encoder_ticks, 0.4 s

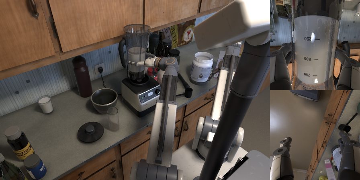R joints 58 113 70 0 -113 -76, 291 -554 234, 0 0 -100, 95 31 0, 126, tips 0 -75 146, 12 74 147, -12 74 147. L joints -48 102 138 -71 -65 -22, 649 -187 357, 96 21 -20, -21 98 4, 101, tips 0 59 146, 12 -58 147, -12 -59 147. Torso joints 692. Camera -188 416 944, 64 -45 -62, -58 -81 -2
2707,3334,70,2048,762,1187,126,0,-75,146,12,74,147,-12,74,147,1499,3213,138,1244,1310,1799,101,0,59,146,12,-58,147,-12,-59,147,692

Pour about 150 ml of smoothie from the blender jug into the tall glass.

2708,3334,70,2049,762,1186,126,0,-75,146,12,74,147,-12,74,147,1580,3234,91,1296,1449,1623,86,0,31,146,12,-36,148,-12,-37,148,693
